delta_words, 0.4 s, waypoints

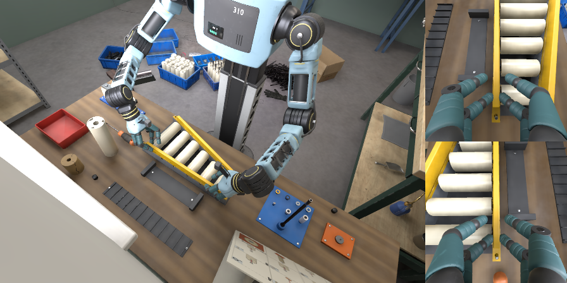R -195 710 503, 41 87 -28, -56 0 -83, 27, tips 19 -21 131, 19 22 131, -19 12 130, -19 -11 130. L 55 707 334, -48 82 32, 56 0 83, 28, tips 19 22 131, 19 -22 131, -19 -11 130, -19 12 130. Base. Camera 1555, 6 80 60, 100 -7 0

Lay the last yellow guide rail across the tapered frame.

R away 1 open 1t500499500i500500500m500485493r500513494 L down 1 tipaway 0 open 1t500501500i500500500m500514493r500485493 B500500500
